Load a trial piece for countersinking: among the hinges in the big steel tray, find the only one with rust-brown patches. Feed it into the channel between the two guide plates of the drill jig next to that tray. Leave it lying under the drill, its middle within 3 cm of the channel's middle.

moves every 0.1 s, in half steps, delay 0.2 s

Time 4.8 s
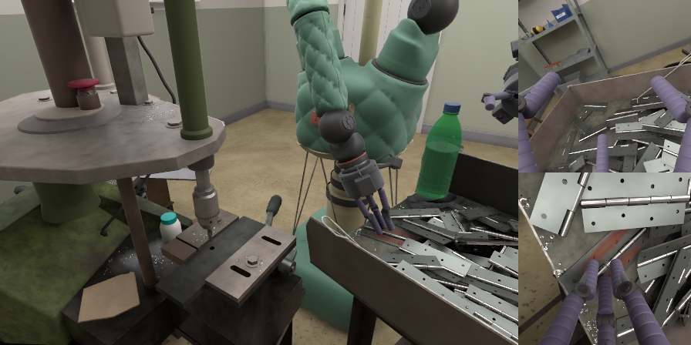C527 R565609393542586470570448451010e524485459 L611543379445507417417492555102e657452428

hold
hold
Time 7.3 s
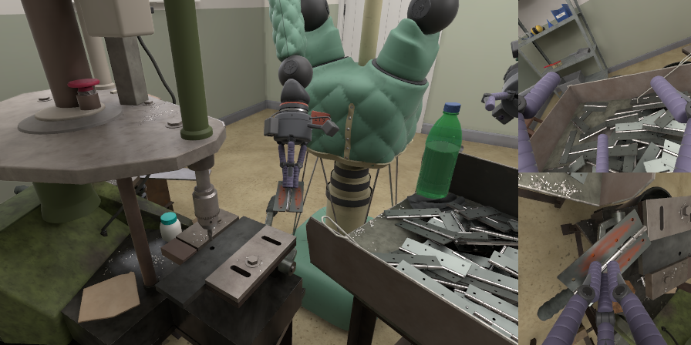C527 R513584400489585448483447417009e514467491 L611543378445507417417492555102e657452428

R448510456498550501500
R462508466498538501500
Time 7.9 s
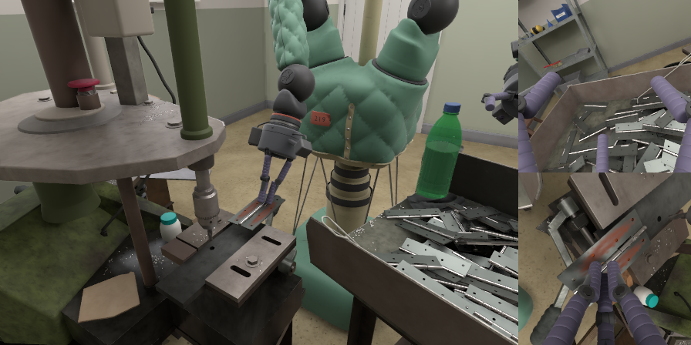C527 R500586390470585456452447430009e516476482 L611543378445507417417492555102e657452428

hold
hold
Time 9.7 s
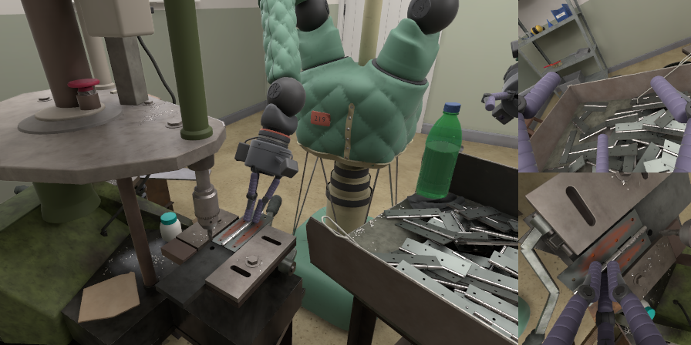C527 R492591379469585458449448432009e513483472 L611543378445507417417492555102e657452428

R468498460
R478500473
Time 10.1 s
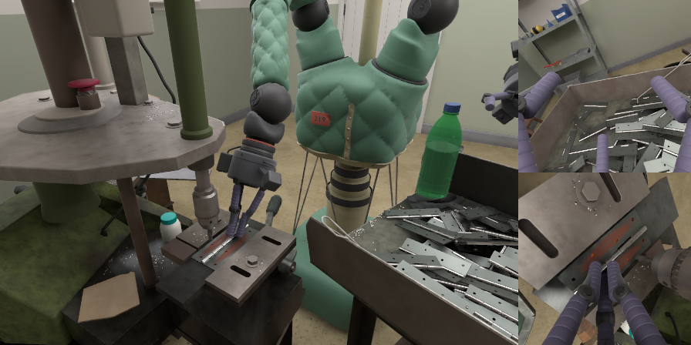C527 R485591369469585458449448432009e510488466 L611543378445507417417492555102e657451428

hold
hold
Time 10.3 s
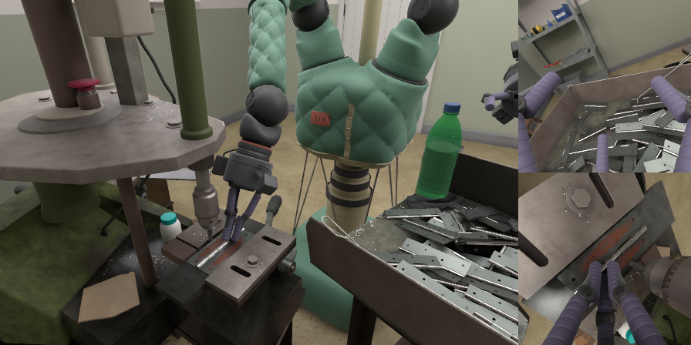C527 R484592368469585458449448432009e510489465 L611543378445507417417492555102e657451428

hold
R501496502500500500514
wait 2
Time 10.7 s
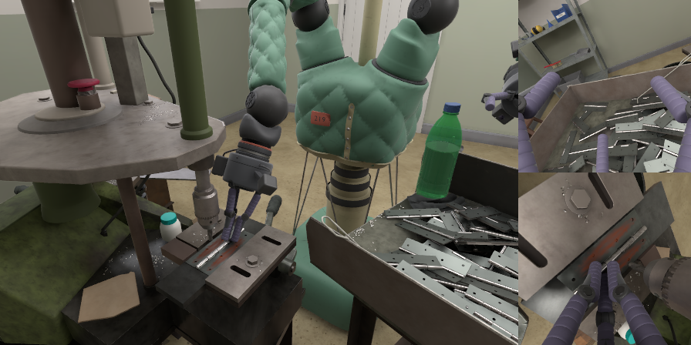C527 R484592368469585458449447432009e510489465 L611543378445507417417492555102e657452428

R499496503
hold
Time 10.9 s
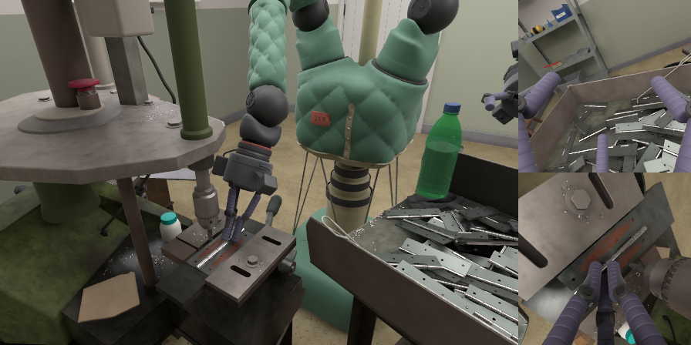C527 R484592367469585458449448432012e510489465 L611543378445507417417492555102e657452428

hold
hold
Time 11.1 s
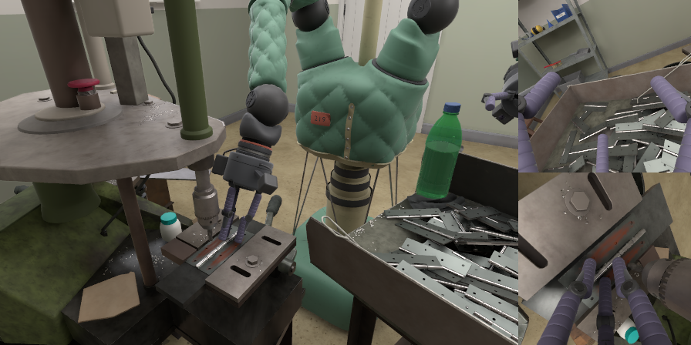C527 R484591367469585457449447432023e510489465 L611543378445507417417492555102e657452428

R502494508
R506486515500500500504
R519468530
R532448544500500500540
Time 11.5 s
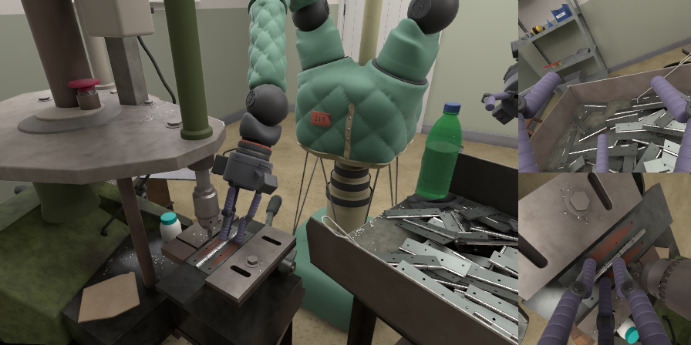C527 R484591367469585458449447432023e510489465 L611543378445507417417492555102e657452428

R541436557500500500540
R547436567500500500540
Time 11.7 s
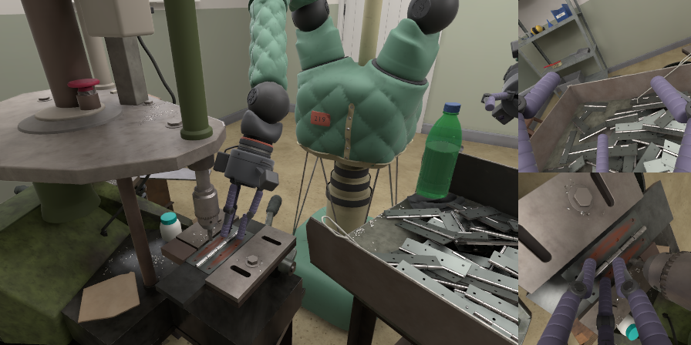C527 R485590369469585458449448432023e510487467 L611543378445507417417492555102e657452428

R548440569500500500540
R547444567500500500540
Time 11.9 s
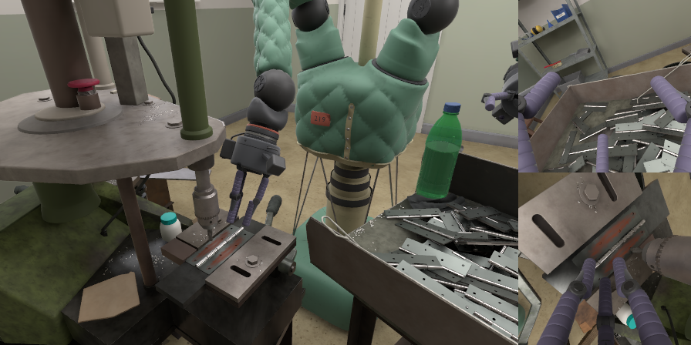C527 R488584374469585457449447432028e511480470 L611543378445507417417492555102e657452428

R538456554502500499540
R528468542
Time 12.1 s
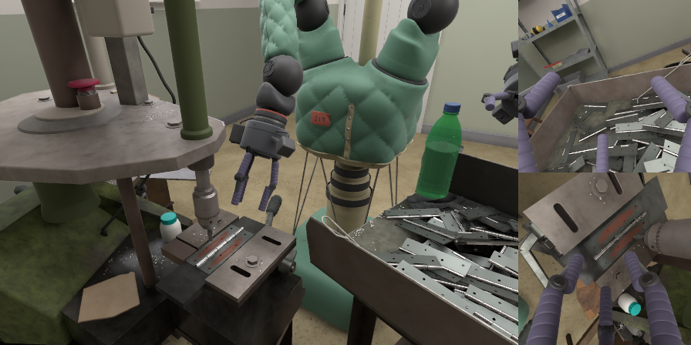C527 R493579380469585457449447432062e513474476 L611543378445507417417492555102e657452428

R516482523
R507490512
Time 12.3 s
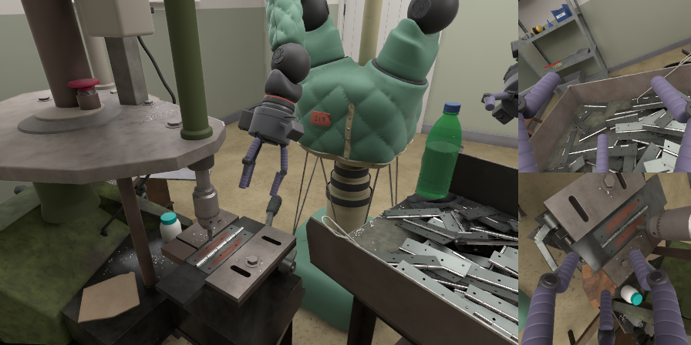C527 R497575385469585457449447432067e514469480 L611543378445507417417492555102e657452428

hold
hold
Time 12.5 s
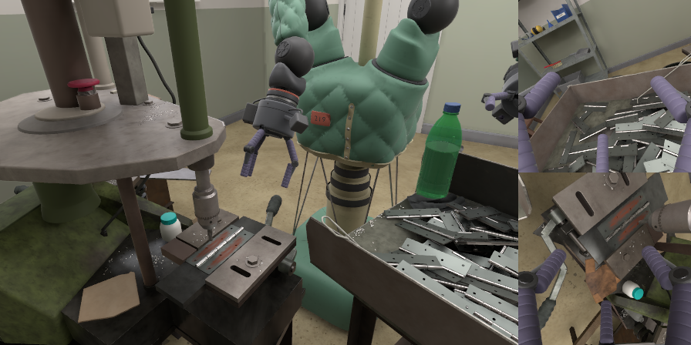C527 R498573387469585457449447432099e515467482 L611543378445507417417492555102e657452428

hold
hold
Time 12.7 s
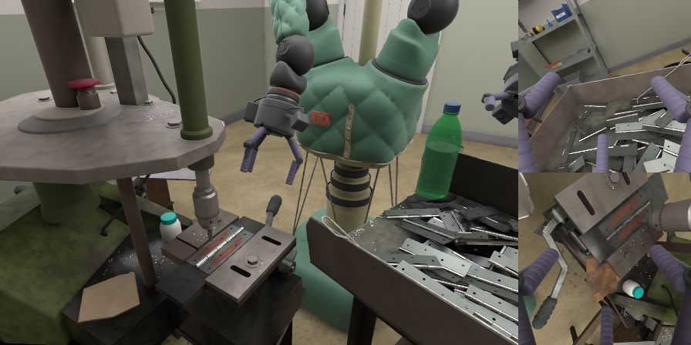C527 R498573388469585458449448432102e515466482 L611543378445507417417492555102e657452428

hold
hold
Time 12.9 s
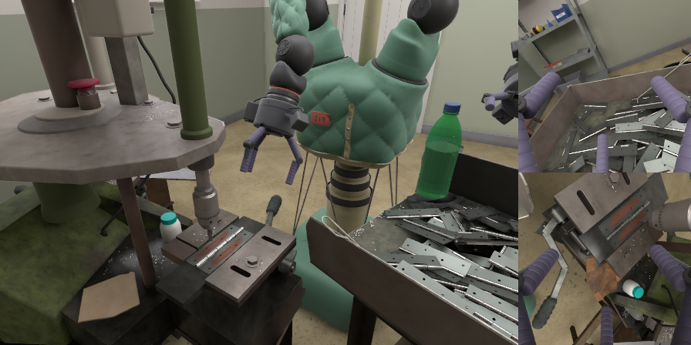C527 R498573388469585458449448432102e515466482 L611543378445507417417492555102e657452428

hold
hold
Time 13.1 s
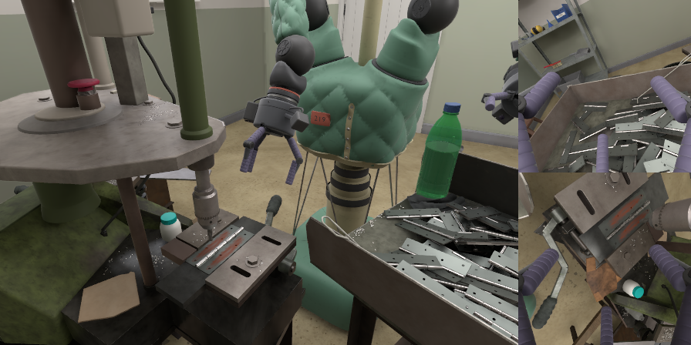C527 R498573388469585458449448432102e515466482 L611543378445507417417492555102e657452428

hold
hold
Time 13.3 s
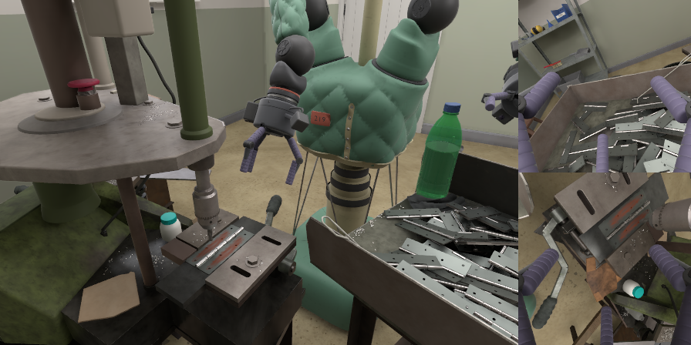C527 R498573388469585458449448432102e515466482 L611543378445507417417492555102e657452428

done
